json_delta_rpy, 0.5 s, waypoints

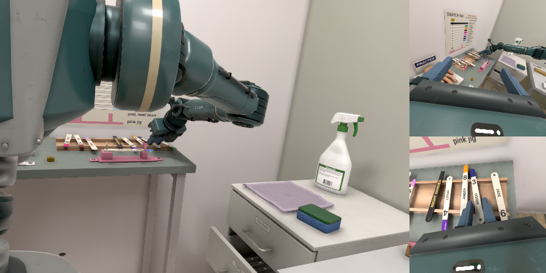R 647 -368 28, 69 26 -68, 34 -94 -1, 22. L 416 115 272, 53 -83 -18, -84 -54 4, 110. Camera -452 -138 318, 91 -34 -22, -32 -94 13

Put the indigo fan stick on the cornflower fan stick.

{"right": {"position": {"x": 0.1, "y": 0.3, "z": 0.5}, "rotation": {"roll": -0.1, "pitch": -0.6, "yaw": 0.4}, "grip": 0.08}, "left": {"position": {"x": 0.1, "y": 0.1, "z": -0.1}}}
